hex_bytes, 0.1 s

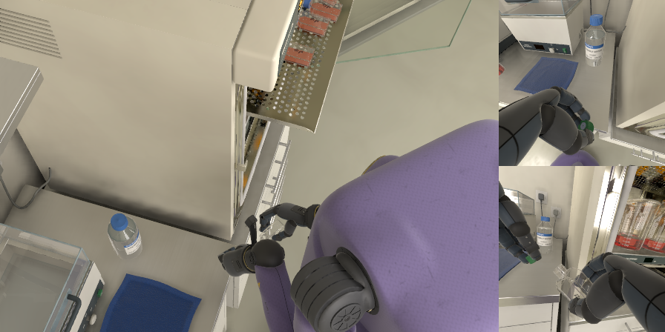R 97 1509 628, -50 83 -27, -69 -18 70, 19, tips 17 22 105, 26 57 106, 7 57 106. L 17 1472 560, 19 82 54, 85 -41 32, 13, tips 17 -26 105, 26 -55 106, 7 -55 106. Camera 2505, 2 88 48, 100 -3 0

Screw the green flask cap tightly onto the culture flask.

7FD803800800800800F158008008008008008008008008007F88A97D47297F07BCFFF800800800800800800800800800
